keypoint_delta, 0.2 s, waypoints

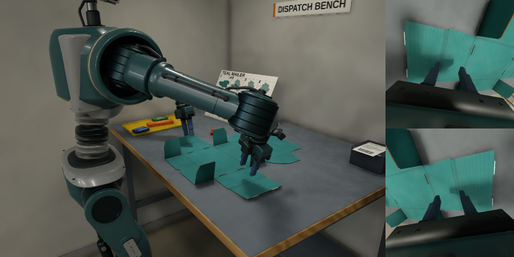R 176 460 892, -16 95 27, 47 32 -83, 45. L -34 460 1252, 16 95 -27, 47 -32 -82, 45. Base. Camera 519, -1 33 94, 100 3 0

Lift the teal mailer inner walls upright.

R506522487505504493505499492 L493521512495506507494501509 B500500500
